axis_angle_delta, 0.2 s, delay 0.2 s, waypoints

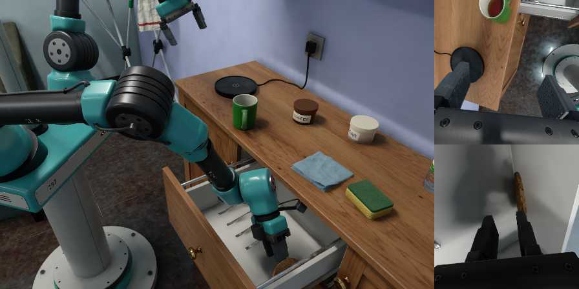R 771 -117 79, 39 -38 -84, 60 -58 54, 28. L 412 250 515, 43 -1 -90, -64 -70 -30, 94. Camera 767 -672 831, -22 77 -60, 96 27 0

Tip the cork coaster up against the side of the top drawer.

right position: 0.5 -0.7 -0.2; rotation: -0.64 -0.76 -0.07 3.3
left position: 0.0 0.0 0.0
